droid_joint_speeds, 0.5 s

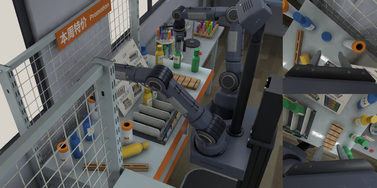R joints 10 10 3 89 -21 80 -34, 425 -341 273, 0 0 -100, 51 -86 0, 45. L joints -10 44 -12 56 -18 73 38, 635 247 215, 14 9 -99, 54 -84 0, 58. Torso joints 541. Base. Camera -113 1234 1278, 35 -69 -64, -90 -43 -2

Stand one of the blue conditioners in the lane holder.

[0.00, 0.00, 0.00, 0.00, 0.00, 0.00, 0.00, 0.59, 0.19, 0.18, 0.01, -0.29, 0.04, 0.01, -0.17, 0.47, 0.000, 0.000, 0.000, 0.000]
